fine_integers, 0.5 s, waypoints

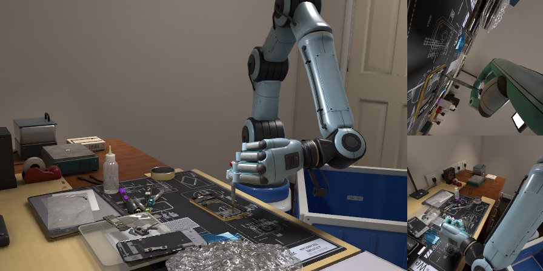R 296 501 108, 96 -24 -16, 25 97 3, 0, tips 21 45 128, 22 66 130, 8 53 75, -12 51 66, -26 49 60. Camera 180 1314 361, 21 -96 -21, -98 -21 2
29578,50143,10830,2345,17199,-1600,0,2105,4494,12797,2235,6575,12958,797,5346,7486,-1177,5083,6647,-2607,4935,6036

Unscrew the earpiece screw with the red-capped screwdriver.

29706,50115,10582,2048,17236,-1337,0,2268,4881,12652,2246,6184,12778,798,5262,7543,-1188,5099,6608,-2518,4852,6093
